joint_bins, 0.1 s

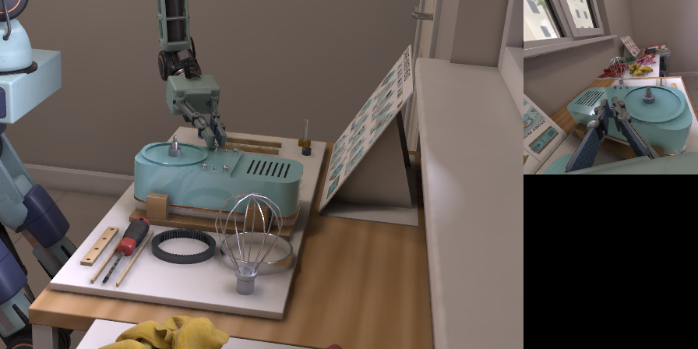R joints -40 55 -4 121 -79 73 -6, 458 -23 867, 45 -86 -25, -89 -46 1, 9. Torso joints 328. Base. Camera 685 -1514 1366, -8 93 -35, 99 11 6

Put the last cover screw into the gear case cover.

128 129 128 127 128 128 128 1 128 128 128 128
